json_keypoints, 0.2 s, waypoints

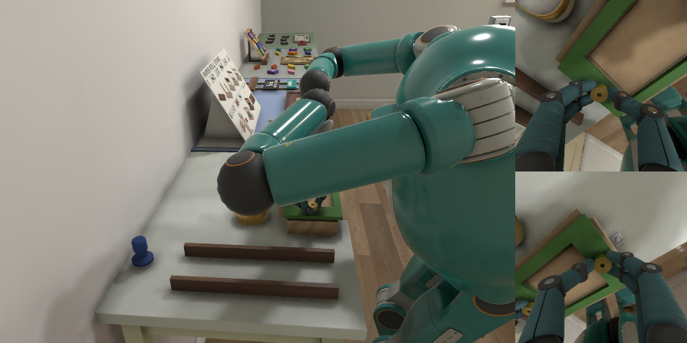R 331 -97 70, 0 0 -100, -35 -94 0, 15, tips 0 -17 145, 12 16 146, -12 16 146. L 294 65 70, -1 3 -100, -58 -81 -2, 15, tips 0 16 144, 12 -15 146, -12 -17 146. Base. Camera 173 803 563, 29 -83 -48, -95 -31 -3
{"right": {"points": [330.1, -96.7, 189.7, 336.8, -80.6, 69.7, 324.4, -113.4, 69.7], "thumb": [0.0, -16.6, 144.6], "index": [11.5, 15.5, 146.2], "middle": [-11.5, 15.6, 146.2]}, "left": {"points": [295.3, 60.8, 189.8, 283.8, 50.4, 69.6, 304.1, 78.8, 70.2], "thumb": [0.0, 16.1, 144.5], "index": [11.5, -14.9, 145.8], "middle": [-11.5, -17.1, 145.9]}, "base": [0.0, 0.0, 0.000]}

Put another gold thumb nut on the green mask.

{"right": {"points": [330.2, -96.4, 188.5, 337.5, -88.8, 68.4, 323.7, -105.0, 68.5], "thumb": [0.0, -2.8, 139.1], "index": [11.5, 4.0, 142.2], "middle": [-11.5, 5.2, 142.6]}, "left": {"points": [294.7, 64.1, 189.9, 287.3, 56.5, 69.9, 301.1, 72.0, 69.9], "thumb": [0.0, -0.9, 137.5], "index": [11.5, -2.9, 141.8], "middle": [-11.5, -1.0, 139.9]}, "base": [0.0, -0.1, 0.000]}
